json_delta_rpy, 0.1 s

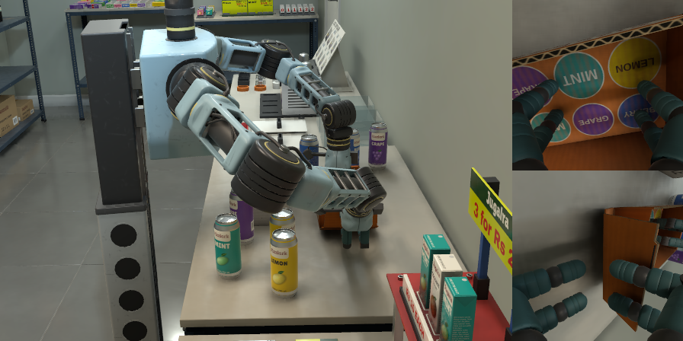R 393 -149 54, 10 70 -70, 10 69 71, 19, tips 19 -18 109, 19 18 109, -19 18 109, -19 -18 109. L 430 104 16, 1 -1 -100, 37 93 0, 80, tips 18 48 131, 19 -48 131, -19 -47 131, -19 50 131. Base. Camera 25 -1410 699, 12 92 -36, 99 -14 -3

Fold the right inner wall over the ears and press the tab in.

{"right": {"position": {"x": 1.4, "y": 8.4, "z": -2.4}}, "left": {"grip": 0.57, "ring": {"ring_x": 0.0, "ring_y": -1.6, "ring_z": -0.2}}}
